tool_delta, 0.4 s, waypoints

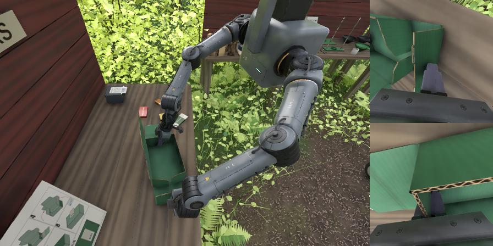R -132 836 651, -34 94 -9, 27 0 -96, 7. L -30 800 317, -25 86 45, 16 50 -85, 0. Base. Camera 855, 1 72 70, 100 -2 0

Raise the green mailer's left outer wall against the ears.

R508501510499500499493 L508525529476500500501 B500500501
